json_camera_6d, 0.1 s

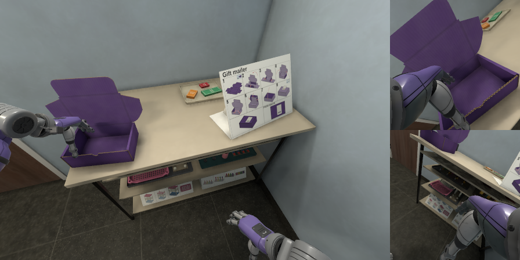R 149 357 501, -13 73 67, -42 -65 63, 96, tips 15 -12 123, 21 105 124, 4 106 126, -13 107 122. L -408 41 557, 0 70 71, 3 71 -70, 96, tips 15 13 123, 21 -104 125, 4 -107 125, -12 -107 121. Base. Camera 1358, 0 -70 -72
{"right": {"position": [0.149, 0.357, 0.501], "rotation": [-0.897, 0.200, -0.394, -0.423, -0.650, 0.632], "gripper": 0.096, "thumb": [0.015, -0.012, 0.123], "index": [0.021, 0.105, 0.124], "middle": [0.004, 0.106, 0.126], "ring": [-0.013, 0.107, 0.122]}, "left": {"position": [-0.408, 0.041, 0.557], "rotation": [1.000, -0.022, 0.021, 0.031, 0.711, -0.703], "gripper": 0.096, "thumb": [0.015, 0.013, 0.123], "index": [0.021, -0.104, 0.125], "middle": [0.004, -0.107, 0.125], "ring": [-0.012, -0.107, 0.121]}, "base": [0.000, 0.000, 0.000]}

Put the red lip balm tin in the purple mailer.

{"right": {"position": [0.149, 0.357, 0.501], "rotation": [-0.897, 0.200, -0.394, -0.423, -0.648, 0.634], "gripper": 0.096, "thumb": [0.015, -0.012, 0.123], "index": [0.021, 0.106, 0.124], "middle": [0.004, 0.106, 0.126], "ring": [-0.013, 0.107, 0.121]}, "left": {"position": [-0.409, 0.041, 0.557], "rotation": [1.000, -0.023, 0.020, 0.031, 0.712, -0.701], "gripper": 0.096, "thumb": [0.015, 0.013, 0.123], "index": [0.022, -0.106, 0.124], "middle": [0.004, -0.107, 0.125], "ring": [-0.012, -0.107, 0.121]}, "base": [-0.013, -0.031, -0.085]}
